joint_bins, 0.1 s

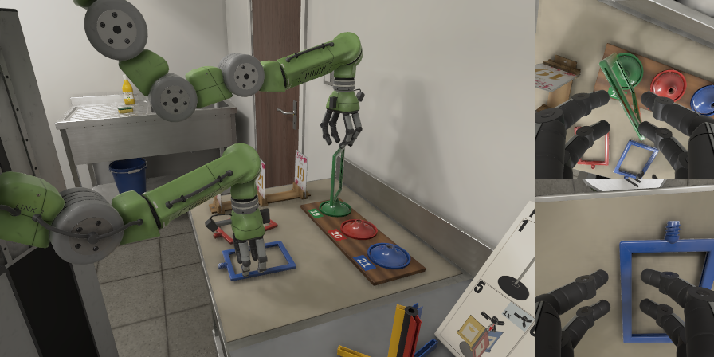R joints -53 1 37 62 137 121 72, 353 163 42, 3 2 -100, -49 87 0, 33, tips 18 -24 146, 18 25 146, -18 24 147, -18 -25 146. L joints 35 33 58 14 49 -133 153, 542 523 243, 0 -1 -100, 76 -65 0, 32, tips 18 24 147, 18 -24 147, -18 -24 147, -18 24 146. Torso joints 822. Base. Camera 540 -463 541, -20 90 -40, 98 21 -2

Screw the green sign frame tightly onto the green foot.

128 128 128 128 128 128 128 66 128 128 128 128 128 128 128 128 128 128 128 128 128 129 128 127 128 128 131 64 128 128 128 128 128 128 128 128 128 128 128 128 128 128 128 128
